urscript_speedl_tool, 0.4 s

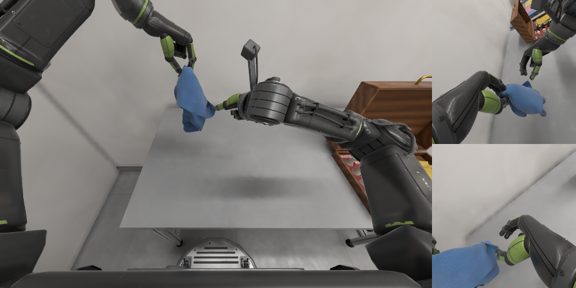R 21 268 395, -71 53 46, 66 28 70, 33, tips 15 22 124, 24 70 125, 6 71 125, -10 40 66, -21 39 60. L -92 176 424, 4 100 3, -88 5 -47, 0, tips 17 -44 122, 24 -56 125, 5 -54 124, -10 -43 56, -22 -42 51. Base. Head 0 49. Camera 529, 0 75 66, 100 0 0

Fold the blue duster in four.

speedl(in_tool([0.000, 0.003, 0.067, 0.00, 0.00, 0.00]), a=5) # right
rq_move(195) # right
set_thumb([0.000, 0.017, -0.003]) # right
set_index([0.000, -0.009, -0.003]) # right
set_middle([0.000, -0.009, -0.003]) # right
set_ring([0.000, 0.000, 0.000]) # right
set_little([-0.001, 0.000, -0.004]) # right
speedl(in_tool([0.000, 0.000, 0.000, 0.00, 0.00, 0.00]), a=5) # left
rq_move(255) # left
set_thumb([0.000, 0.000, 0.000]) # left
set_index([0.000, 0.000, 0.000]) # left
set_middle([0.000, 0.000, 0.000]) # left
set_ring([0.000, 0.000, 0.000]) # left
set_little([0.000, 0.000, 0.000]) # left
set_base([0.000, 0.000, 0.000])
set_head([0.00, 0.00])
